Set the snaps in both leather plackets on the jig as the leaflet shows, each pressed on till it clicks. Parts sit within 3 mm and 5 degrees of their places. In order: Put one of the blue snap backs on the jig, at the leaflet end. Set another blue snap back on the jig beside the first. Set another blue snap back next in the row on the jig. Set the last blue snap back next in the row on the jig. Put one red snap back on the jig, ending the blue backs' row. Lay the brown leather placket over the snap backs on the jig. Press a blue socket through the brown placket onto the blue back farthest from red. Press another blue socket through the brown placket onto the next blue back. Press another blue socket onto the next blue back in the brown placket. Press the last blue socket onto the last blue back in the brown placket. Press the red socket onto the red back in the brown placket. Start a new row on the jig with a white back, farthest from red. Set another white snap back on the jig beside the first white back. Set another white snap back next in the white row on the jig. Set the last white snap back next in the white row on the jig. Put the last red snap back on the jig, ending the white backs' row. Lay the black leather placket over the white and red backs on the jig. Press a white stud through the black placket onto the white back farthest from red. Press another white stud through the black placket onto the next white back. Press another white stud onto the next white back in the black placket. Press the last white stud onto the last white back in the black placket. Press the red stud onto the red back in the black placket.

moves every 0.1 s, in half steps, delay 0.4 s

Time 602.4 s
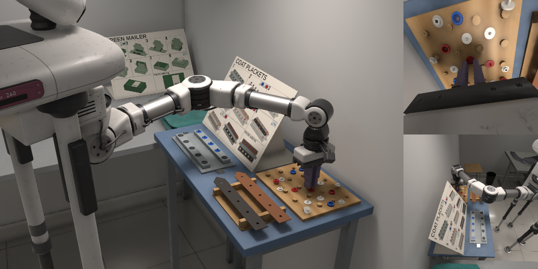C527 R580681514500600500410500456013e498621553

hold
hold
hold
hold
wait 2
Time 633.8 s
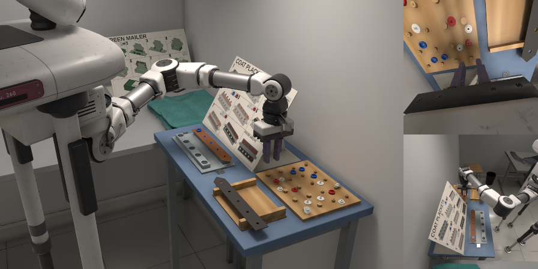C527 R559668530499600500410499457025e480615568

R563550505
R527550504502502499500
R504536507
R499520503
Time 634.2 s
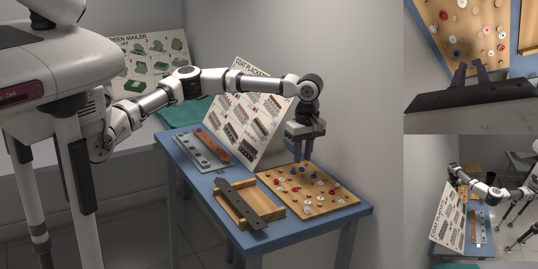C527 R581671531500600499407499464025e497618554

hold
hold
hold
hold
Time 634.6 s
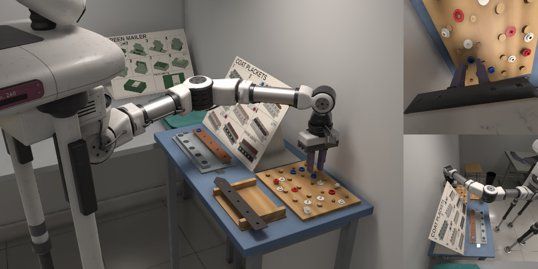C527 R587679531499600500406500465025e499622552

hold
R500508500
R500516500
R500518500
R500512500
R500508500
